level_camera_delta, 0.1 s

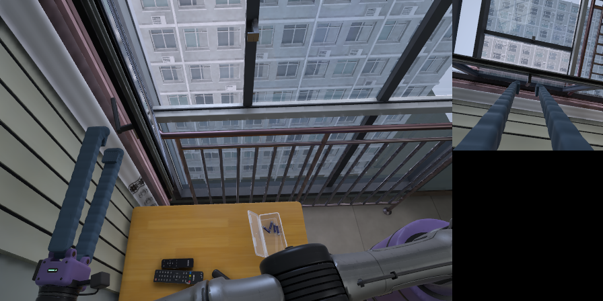R -300 568 376, 2 4 100, 6 100 -4, 60. Camera 2054, -2 84 54, 100 3 0

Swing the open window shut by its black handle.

R495503520504499506500
